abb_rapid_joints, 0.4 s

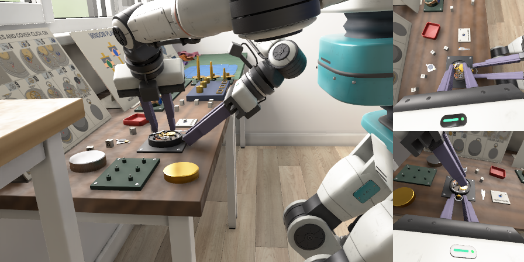R joints 91 -14 -122 106 -138 94 -44, 433 61 19, 79 -6 -62, -7 -100 0, 24. L joints 79 39 -88 91 -75 59 -41, 495 54 46, 0 -56 -83, -100 -6 5, 28. Torso joints 225. Base. Camera 337 804 272, 11 -95 -31, -99 -9 -6
T_ROB_R: MoveAbsJ [91.4,-13.5,-121.8,106.4,-138.3,94.4,-44.1], vmax, fine, tool0;
T_ROB_R: g_MoveTo 24.1;
T_ROB_L: MoveAbsJ [78.7,39.2,-88.2,91.4,-75.4,59.2,-40.7], vmax, fine, tool0;
T_ROB_L: g_MoveTo 27.8;
Set_torso [225.3];
Set_base [0.0,0.0,0.0];

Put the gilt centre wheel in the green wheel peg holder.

T_ROB_R: MoveAbsJ [91.0,-13.7,-122.3,106.0,-138.7,94.2,-43.9], vmax, fine, tool0;
T_ROB_R: g_MoveTo 13.7;
T_ROB_L: MoveAbsJ [77.5,39.2,-88.7,90.8,-75.9,58.1,-41.7], vmax, fine, tool0;
Set_torso [228.9];
